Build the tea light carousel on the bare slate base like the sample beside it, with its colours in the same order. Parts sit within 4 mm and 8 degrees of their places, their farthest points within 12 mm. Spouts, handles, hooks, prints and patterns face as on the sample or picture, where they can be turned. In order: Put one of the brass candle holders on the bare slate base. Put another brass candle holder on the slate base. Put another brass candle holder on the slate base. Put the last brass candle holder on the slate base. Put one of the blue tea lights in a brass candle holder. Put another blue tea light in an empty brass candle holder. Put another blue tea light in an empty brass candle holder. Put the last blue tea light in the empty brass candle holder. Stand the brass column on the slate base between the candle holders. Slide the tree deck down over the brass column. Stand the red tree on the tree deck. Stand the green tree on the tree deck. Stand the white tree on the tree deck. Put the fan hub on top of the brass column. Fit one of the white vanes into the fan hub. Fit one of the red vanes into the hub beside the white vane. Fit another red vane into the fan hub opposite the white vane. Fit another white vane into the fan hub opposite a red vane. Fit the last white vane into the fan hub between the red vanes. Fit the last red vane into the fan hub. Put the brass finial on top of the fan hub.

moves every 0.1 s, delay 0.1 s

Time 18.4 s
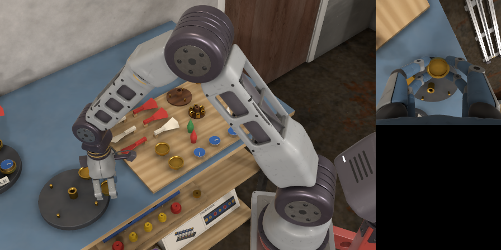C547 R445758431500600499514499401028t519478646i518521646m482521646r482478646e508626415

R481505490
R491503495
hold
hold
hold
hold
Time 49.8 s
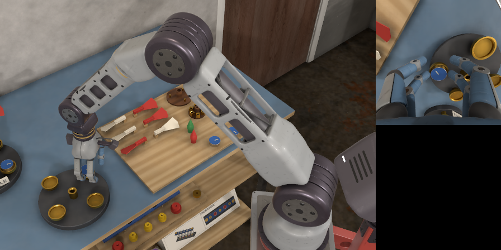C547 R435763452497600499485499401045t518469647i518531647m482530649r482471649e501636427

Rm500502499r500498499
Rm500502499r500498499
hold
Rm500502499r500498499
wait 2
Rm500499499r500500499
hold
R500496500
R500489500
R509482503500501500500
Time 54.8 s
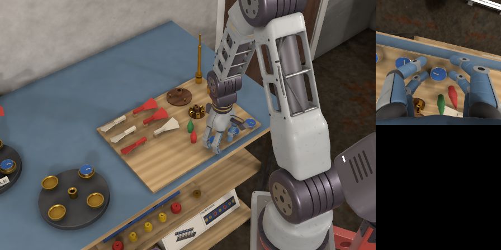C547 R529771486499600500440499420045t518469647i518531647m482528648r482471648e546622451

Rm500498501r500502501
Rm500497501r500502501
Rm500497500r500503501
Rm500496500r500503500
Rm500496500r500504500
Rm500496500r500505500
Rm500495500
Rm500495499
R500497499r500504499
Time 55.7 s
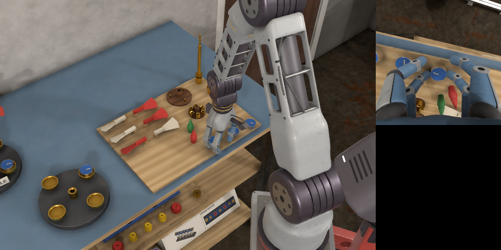C547 R529771486499600500440499420045t518469647i518531647m482524650r482475650e546622451

R499490499
R494479496m500496499
R485469491500501500500
R477463485500502500500
R471461481500503500500
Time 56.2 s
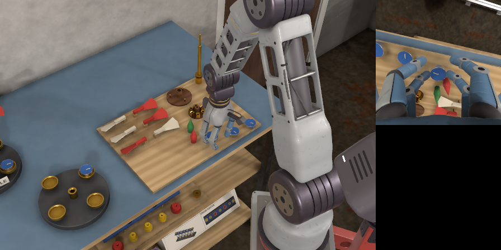C547 R524759483499600500438500421045t518469647i518531647m482524649r482475650e548615440

R466465478500504500500
R460474474500504500500
R456484472499504500500
R454492470499504500500
R453498470499504501500
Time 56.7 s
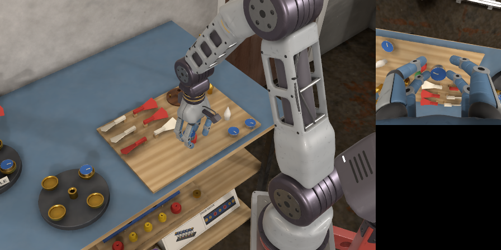C547 R504747469500600500433500426045t518469647i518531647m482524649r482475650e545611426

R453503469500504501500
R453505470500505501500
R453507469499505500500
R454507470499505500500
R454507469499504501500
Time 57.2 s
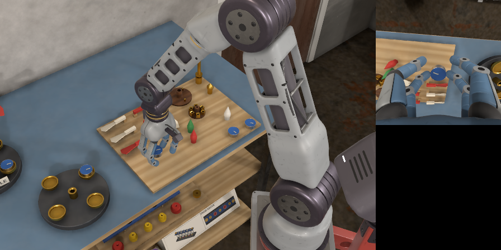C547 R480749453500600500427500431045t518469647i518531647m482524649r482475650e532614422

R454507470500504501500
R453508470500504501500
R453508470500504501500
R453507469499505501500
R455507471499505501500
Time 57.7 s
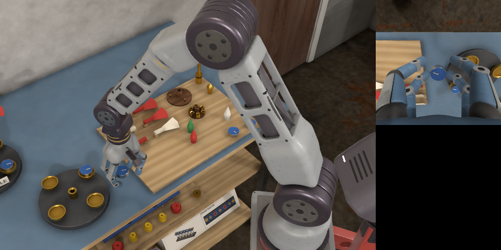C547 R456753438500600500422499437045t518469647i518531647m482524649r482475650e517621417

R459508473500504500500
R467507478500503500500
R477505484
R486502492
hold
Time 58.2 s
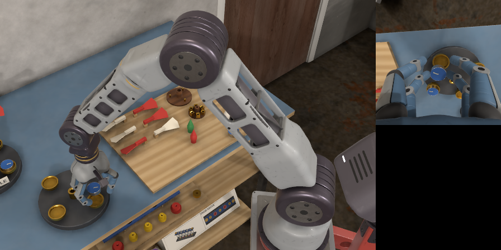C547 R441756427500600499420500441045t518469647i518531647m482524649r482475650e507627413

hold
R501500500500501501500
hold
hold
R503505496501499500500
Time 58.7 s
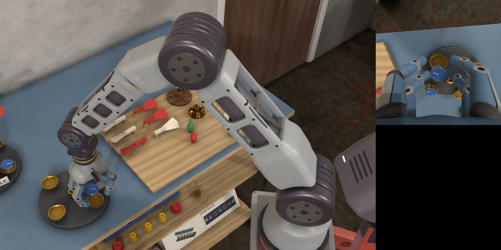C547 R441756427499600499419499441045t518469647i518531647m482524649r482475650e507627413

R506510491502499499500
R505513491502499499500
R503512495502500500500
R501511499
R501509500
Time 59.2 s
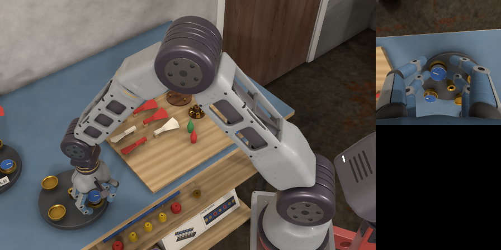C547 R443762424499600502419501441045t518469647i518531647m482524649r482475650e505628411

hold
R500502500
hold
hold
hold
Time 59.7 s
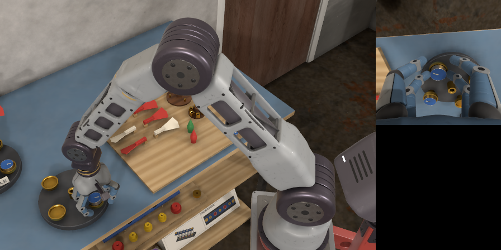C547 R443763425499600502419501441045t518469647i518531647m482524649r482474649e504629411

Rm500504500r500496500
hold
Rm500504500r500496500
Rm500504500
Rm500502499r500498499
Rm500502499r500498499
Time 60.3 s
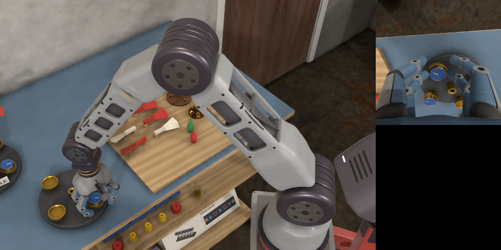C547 R443763424499600502419501441045t518469647i518531647m482529649r482470649e504629411

Rm500502499r500498499
Rr500498499
Rm500502499r500498499
Rr500499499
Rr500500499
Rm500500499r500501499
hold
R500496500
R500488500
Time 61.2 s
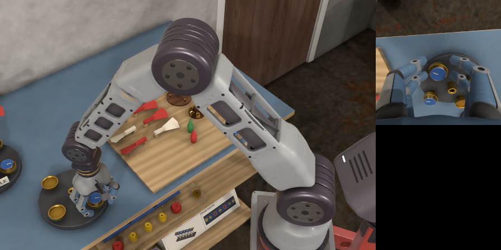C547 R443763424499600502419501441045t518469647i518531647m482531647r482469647e504628411

R507482505
R520481515
R534484524
R542487528499499499500
R545492530
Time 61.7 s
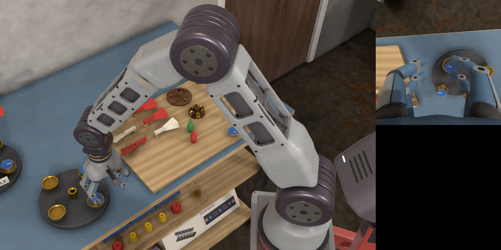C547 R454754433499600502420501440045t518469647i518531647m482531647r482469647e515621414

R545496532
R546499532500500500500
R546500532
R546501532
R546503532500499499500
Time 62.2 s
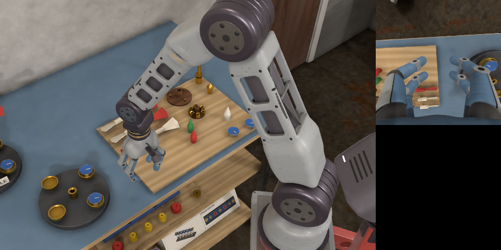C547 R478754449499600501420500440045t518469647i518531647m482531647r482469647e529616421

R546503532
R545503532
R545502532
R546503531
R546503532500500500500
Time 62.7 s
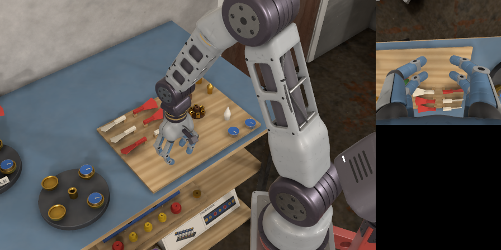C547 R501755466499600501421500439045t518469647i518531647m482531647r482469647e539614428

R546503532
R545503532
R545504531500499499500
R545504532
R546504532
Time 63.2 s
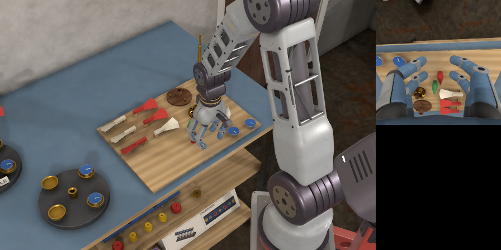C547 R524757482499600500421499438045t518469647i518531647m482531647r482469647e549614438

R543505531
R540507528
R532507523
R523505516
R513503509500499499500
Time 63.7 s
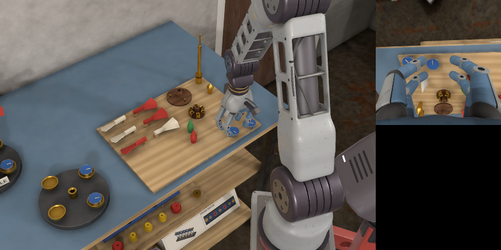C547 R542760495499600500421500438045t518469647i518531647m482531647r482469647e557617446

hold
hold
hold
hold
R500506500500501500500
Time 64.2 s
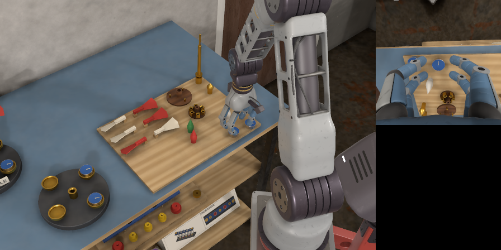C547 R544760496500600500422500438045t518469647i518531647m482531647r482469647e557617447

R500513499
R500519499
R501521499
R500519500
R500515499
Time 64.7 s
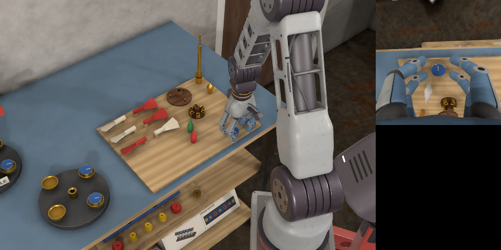C547 R544769496500600500421500439045t518469647i518531647m482531647r482469647e555622454

R500508499
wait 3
Rm500498501r500502501
hold
Rm500498501r500502501
Rm500498501r500502501
Rm500498501r500502501
Rm500498501r500502501
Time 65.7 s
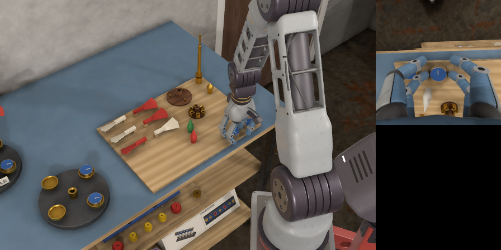C547 R544771496500600500421500439045t518469647i518531647m482528648r482472649e555623456

Rm500498501r500503501
Rm500497501
Rm500497500r500504500
Rm500496500r500504500
Rm500495500r500505500
Rr500505499
Rm500495499r500505499
R499496500
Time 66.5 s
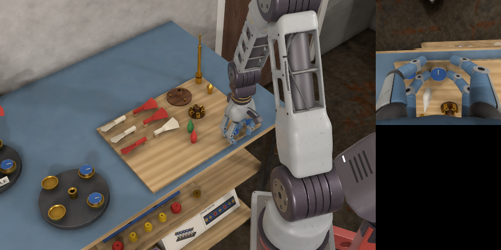C547 R544771496500600500421500439045t518469647i518531647m482525650r482475649e555623456

R498489500
R492478497500497501500
R483468494500493501500
R472462490500489500500
R464461487500487500500
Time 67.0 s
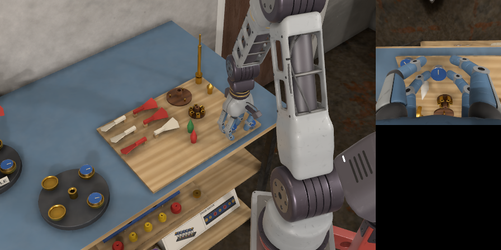C547 R539760494499600500425500434045t518469647i518531647m482525649r482476649e555616444

R458466485500486500500
R453474483500485500500
R449484481500484500500
R447491480500483500500
R446498480499484500500
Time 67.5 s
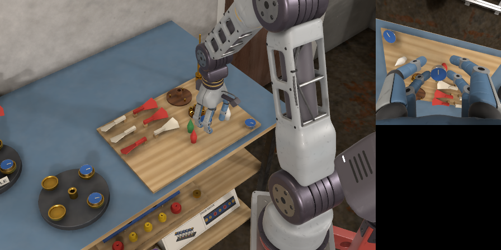C547 R516747485500600501445501417045t518469647i518531647m482525649r482476649e548612432

R445502480499484501500
R445503481499484501500
R446504480500484501500
R446505480500485500500
R446505480500485501500
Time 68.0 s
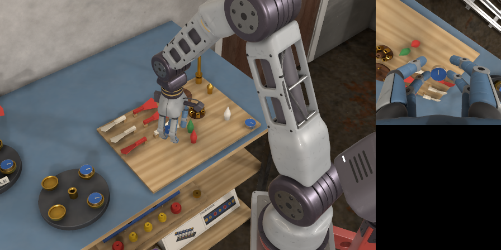C547 R488748475500600500471500404045t518469647i518531647m482525649r482476649e534616430

R445505481500485501500
R445504480500484501500
R445504480500484500500
R446504480499484500500
R445505481499485501500
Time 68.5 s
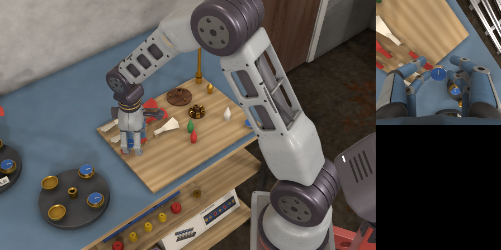C547 R460750464500600501498501400045t518469647i518531647m482525649r482476649e518623428

R445505481500485501500
R445505480500484501500
R446505480500484500500
R446505480500484500500
R445506480500483501500
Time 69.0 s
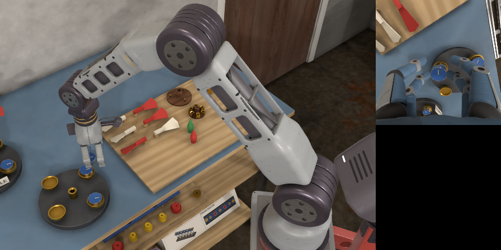C547 R433752454501600500525500403045t518469647i518531647m482525649r482476649e501635425

R447507481500483501500
R452507483500483501500
R461506486500486501500
R473505490500490501500
R484503494500494500500
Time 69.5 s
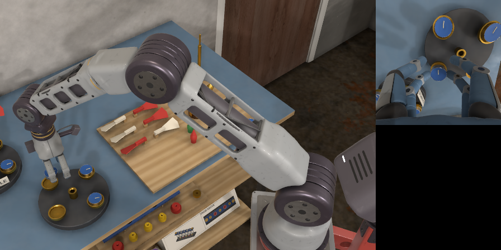C547 R409756445500600500551500414045t518469647i518531647m482525649r482476649e488648422

hold
hold
R500500500500500501500
hold
hold
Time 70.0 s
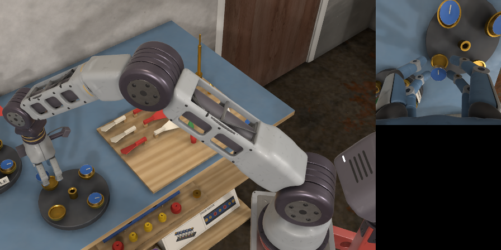C547 R406756444499600500554501416045t518469647i518531647m482525649r482476649e487649421

R506505503
R510511504
R509514504
R504512502
R502511501
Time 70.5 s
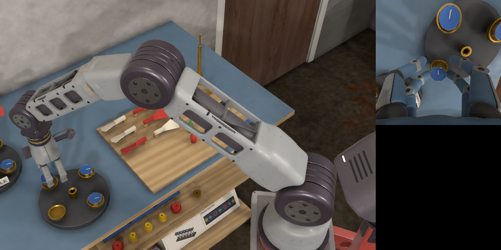C547 R409760445499600500554501416045t518469647i518531647m482525649r482476649e487649422

R501509500
hold
R500502500
Rm500497500
hold
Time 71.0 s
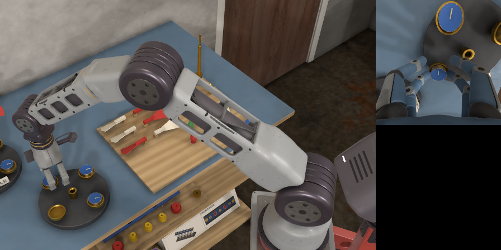C547 R409763445499600500554501416045t518469647i518531647m482525649r482476649e487650423

hold
Rm500504500r500496500
Rm500503500
Rr500496500
Rm500503499r500495500
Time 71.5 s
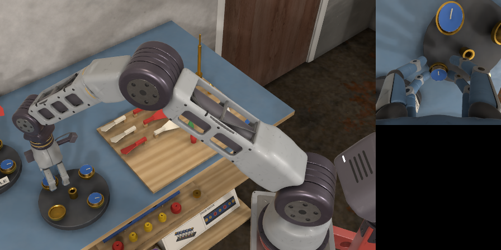C547 R409763445499600500554501416045t518469647i518531647m482528649r482473649e487650423

Rr500497500
Rr500499500
Rr500500499
Rm500501499r500498499
Rm500501499
Rm500502499r500498499
